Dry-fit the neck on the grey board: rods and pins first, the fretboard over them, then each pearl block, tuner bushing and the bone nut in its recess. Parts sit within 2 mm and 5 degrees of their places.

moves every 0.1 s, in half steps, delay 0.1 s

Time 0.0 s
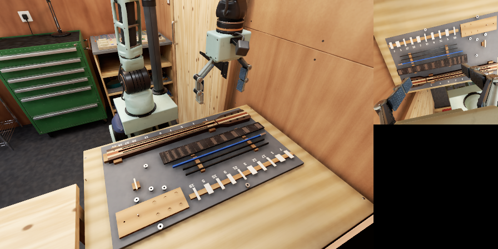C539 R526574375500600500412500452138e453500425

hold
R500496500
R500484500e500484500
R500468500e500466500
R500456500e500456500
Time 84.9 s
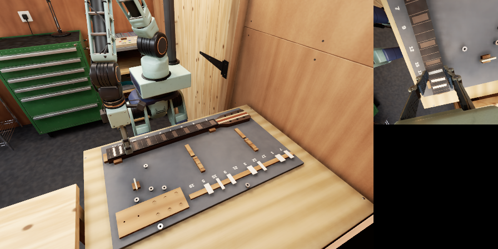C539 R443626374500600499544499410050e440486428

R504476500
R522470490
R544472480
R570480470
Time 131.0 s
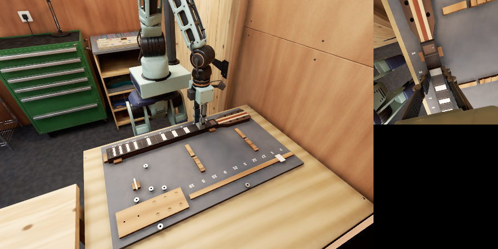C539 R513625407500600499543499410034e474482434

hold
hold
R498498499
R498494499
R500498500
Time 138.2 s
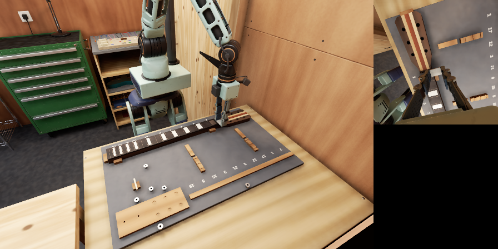C539 R535622410501600499543499410032e483485432

R470516524
R484514512
R493510506
hold
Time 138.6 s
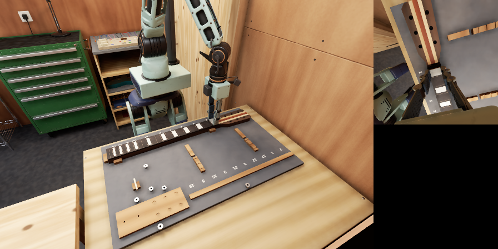C539 R529625414500600499543499410032e482484435

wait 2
R501502498
R501504498
R500504500
R500502500
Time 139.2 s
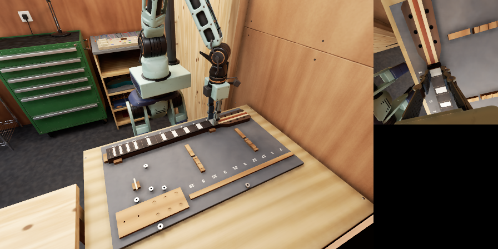C539 R529626414500600500543500410032e482484434

hold
hold
R500500500500500500510
R500500500500500500507
hold
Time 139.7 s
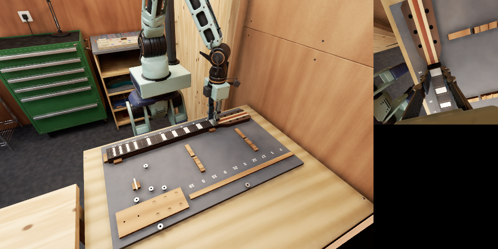C539 R529626414500600500543499410032e482484434

hold
hold
hold
R500488500
R502476496500500500483
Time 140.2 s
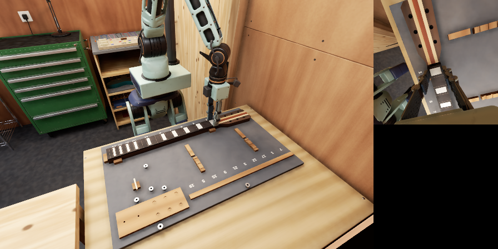C539 R529626414500600500543499410039e482484434

R506472476
R513474451
R521482428
R525490413
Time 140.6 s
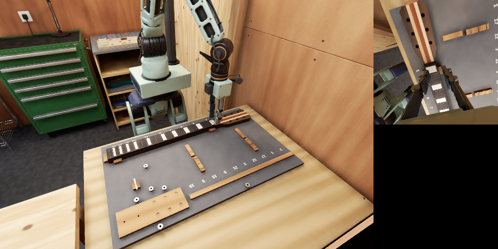C539 R530620409500600499543499410039e479483434

R528498401
R528500397
R528500397
R530500397
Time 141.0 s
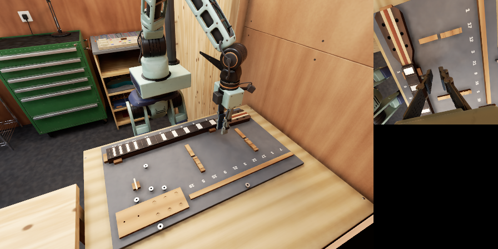C539 R536619389500600500543500410022e481490423

R530502397
R529502399
R528502397
R529504399
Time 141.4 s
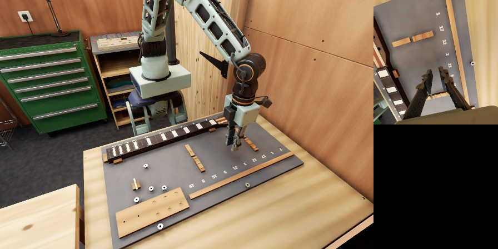C539 R542619367500600500543500410022e485500411

R530510402
R528516407
R522524425
R516530444
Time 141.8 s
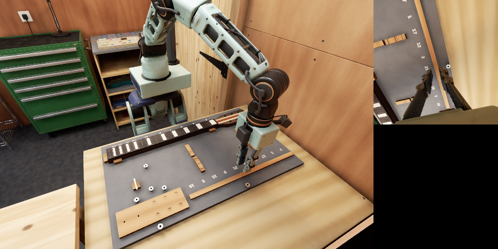C539 R548621345500600501543501410022e491515401

R510528467
R505524485
R503512497
hold
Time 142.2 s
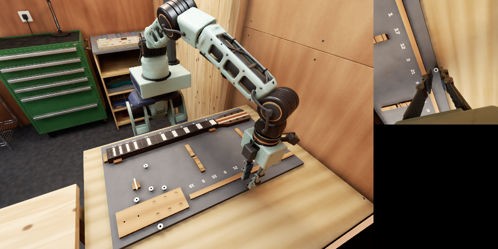C539 R551627337500600500543500410022e494525396

hold
R500500500
R500502500
R500510500
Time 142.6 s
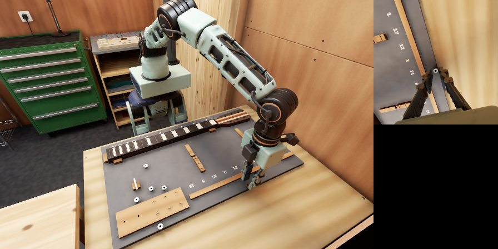C539 R551627337500600500543499410022e494525397

R500518500
R500518500
R500510500
hold
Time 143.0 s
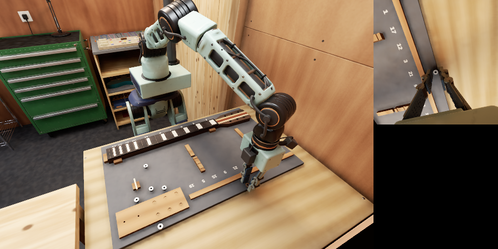C539 R551631337500600500543500410022e495527396

hold
R500500500500500500478
hold
hold
hold
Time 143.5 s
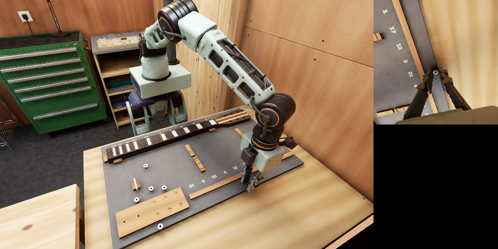C539 R551631337500600500543500410015e495527396

hold
hold
hold
hold
R500488500
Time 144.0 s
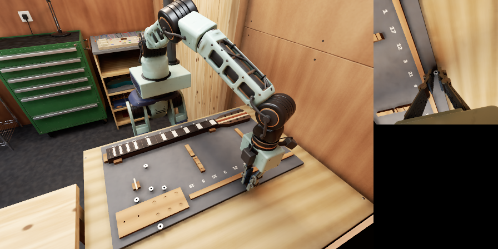C539 R551631337500600500543500410013e495527396

R499474502
R498462519
R499460541
R501466568
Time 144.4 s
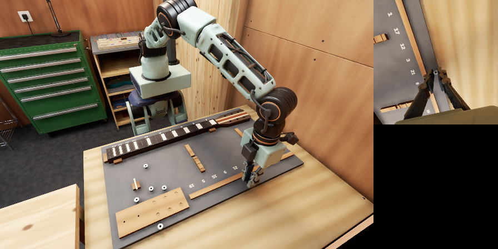C539 R551626339501600500543499410013e494523397

R500478590
R499488602
R497496606
R498500608e490450542
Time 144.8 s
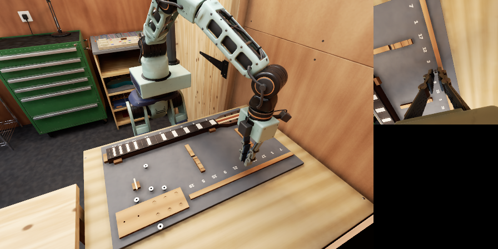C539 R551621357501600499543499410013e491508406

R499500607
R499498607
R501500607
R499500607
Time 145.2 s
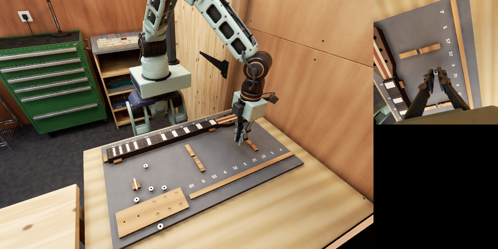C539 R550621380501600499543499410013e490498416

R500502605
R499504602
R499506596
R499510582
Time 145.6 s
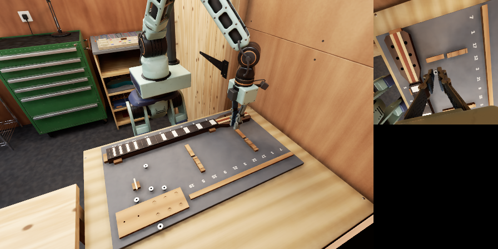C539 R550621403501600499543499410013e491491427

R500514565
R499516541
R499516522
R501510507
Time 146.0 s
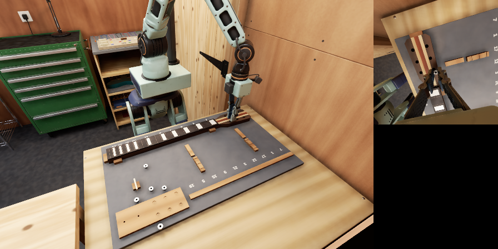C539 R550624418500600499543499410013e493489432

hold
R500500500
hold
hold
hold
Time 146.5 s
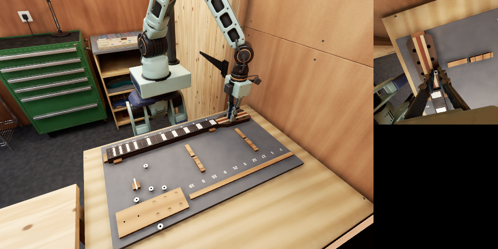C539 R550625419500600500543500410013e494489432

R500502500
R500504500
R500506500
R500506500
R500504500
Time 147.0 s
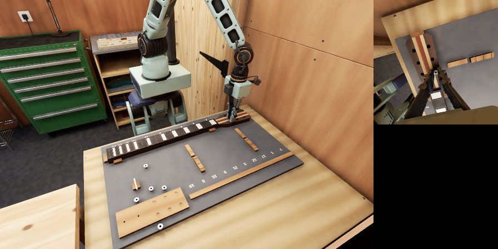C539 R550626419500600500543500410013e494489432

hold
hold
R500506500
R500510500
R500508500
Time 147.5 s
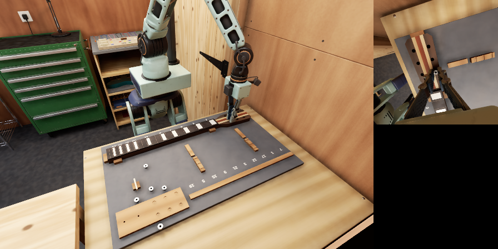C539 R550627419501600500543500410013e495490431

hold
hold
R500502500500500500510
R500502500500500500509
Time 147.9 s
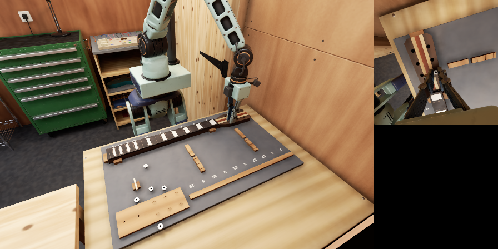C539 R550628419501600500543500410013e495490431

R500502500
hold
hold
hold
R500490500
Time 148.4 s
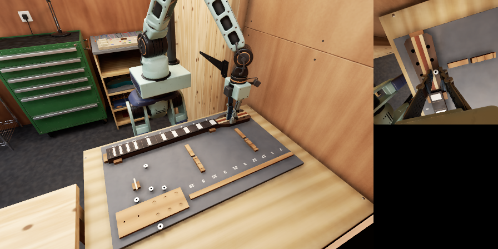C539 R550628419501600500543499410022e495490431

R499478497
R488470484500508500500
R472470466500518500500
R456478446500528500500
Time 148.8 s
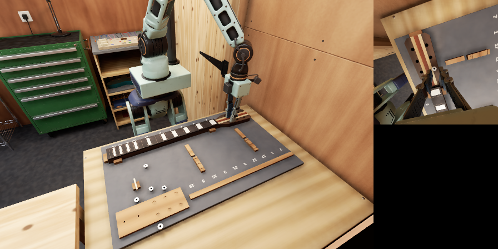C539 R548623416500600500539499408022e492488432

R447486433500534500500
R441494426500538500500
R438498422500538500500
R436500422500538500500
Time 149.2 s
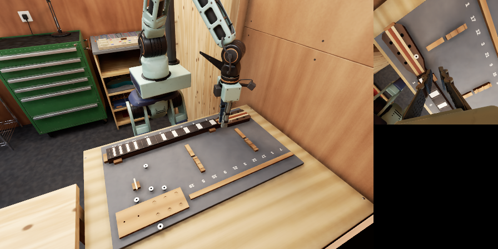C539 R536620401501600500514500401022e485486432

R438500422499538502500
R438500422499536502500
R438500422500536500500
R437500420500538500500
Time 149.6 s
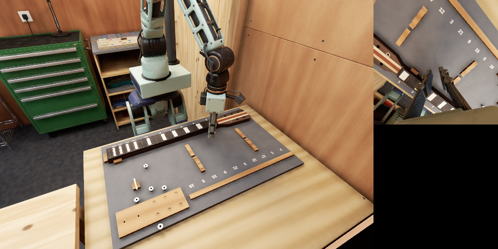C539 R523620384500600500486500401022e479487427

R436500422497538501500
R438502422497538501500
R438500422500538500500
R438500422500536500500
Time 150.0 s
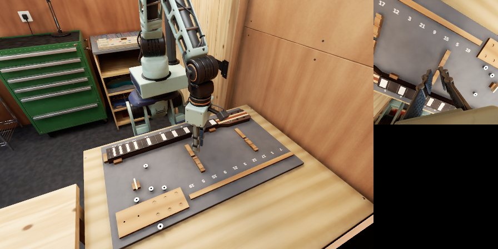C539 R509620367501600500458500409022e475489422

R438500422499536502500
R440502423497538501500
R438504422498538499500
R439508425500536500500
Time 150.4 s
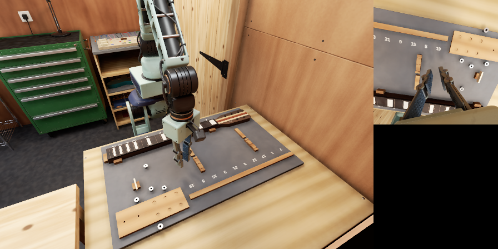C539 R496620350500600500435500424022e471494414

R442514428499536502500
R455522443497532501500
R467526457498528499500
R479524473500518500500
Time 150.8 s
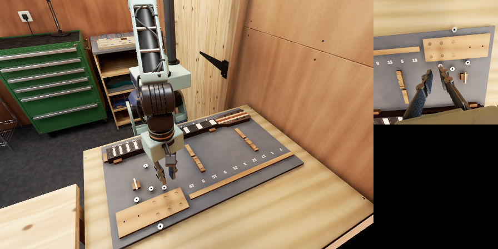C539 R484624336500600500417500444022e468501406

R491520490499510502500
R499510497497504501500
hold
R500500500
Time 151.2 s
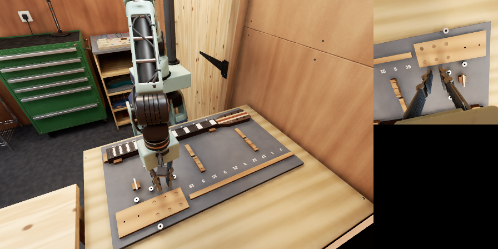C539 R482627334500600499414500449022e468505403

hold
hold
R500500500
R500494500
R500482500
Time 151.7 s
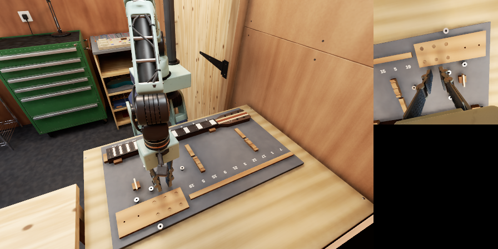C539 R482627334500600499414500449022e468504403

R502476501500496500500
R505480504500486500500
R507488510500476500500
R511494516500468500500
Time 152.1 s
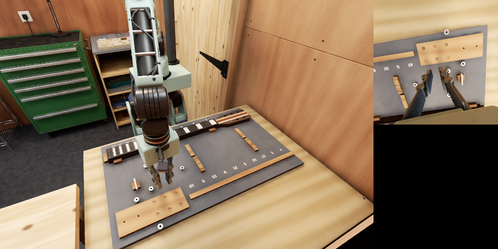C539 R483623334500600499416500445022e468502405

R512494518500464500500
R513496519500462500500
R513498519500464500500
R515498520502464501500
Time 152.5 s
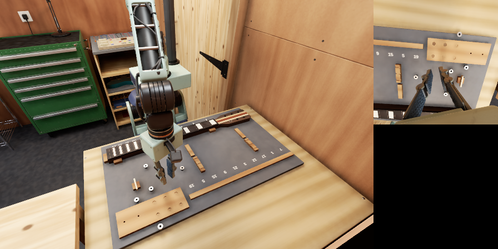C539 R485622338500600499433499426022e467500407

R513498521502462501500
R514500522500462500500
R513500519500462500500
R515500520500462500500
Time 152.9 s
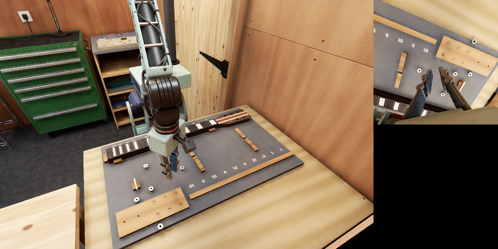C539 R488622342500600499457499410022e466498408

R513502519500464500500
R513502519500464500500
R513502519500462500500
R514504522500462500500
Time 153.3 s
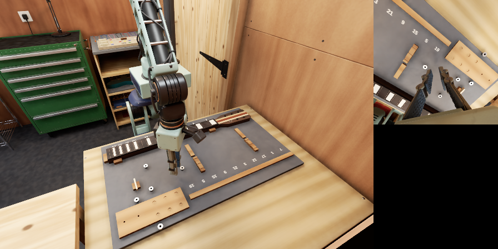C539 R491622346500600499483499401022e465497410

R513506519500464500500
R513508519502462501500
R512510516502462501500
R511514516500462500500
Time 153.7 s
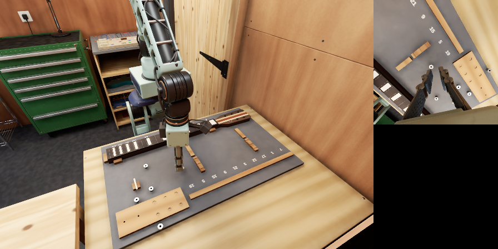C539 R494623351500600499512499401022e464496411

R508516512501466498500
R506514507501470498500
R503512503500478500500
R501508503500488500500e492506494
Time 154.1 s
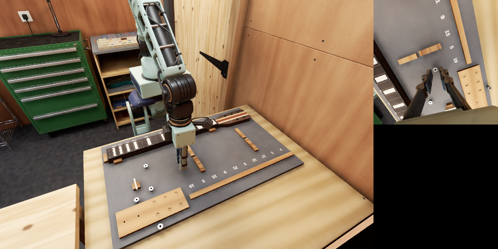C539 R496626353500600499537499407022e463497409

R500504500500494500500e492504494
R498502499
hold
hold
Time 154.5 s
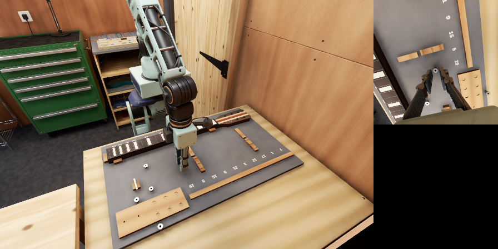C539 R496628353500600499543499410022e461498408

hold
R500510500
R500518500
R500518500
R500508500
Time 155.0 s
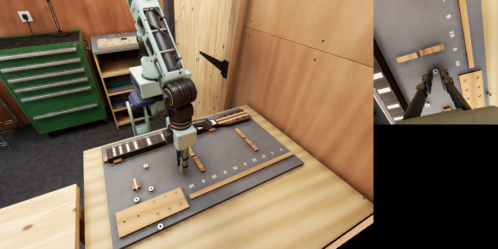C539 R496630353500600499543499410022e462499407

hold
hold
R500500500500500500478
hold
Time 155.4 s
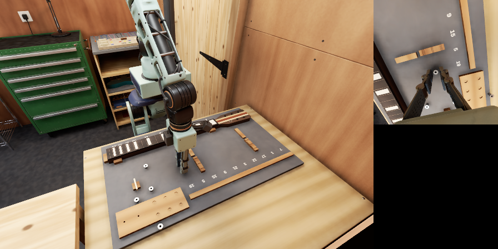C539 R496631353500600499543499410022e462499407

hold
hold
hold
hold
